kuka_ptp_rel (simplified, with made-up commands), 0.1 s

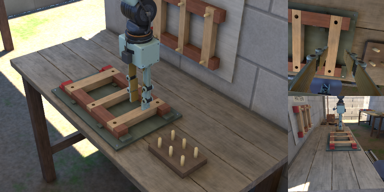R joints 4 42 110 0 28 -3, 762 -47 914, 0 0 -100, 0 -100 0, 54. Torso joints 164. Camera 74 -920 1693, 52 64 -57, 78 -63 0

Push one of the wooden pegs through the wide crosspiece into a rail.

PTP_REL {A1 1.51, A2 -0.26, A3 -0.69, A4 0.02, A5 0.97, A6 -1.53}
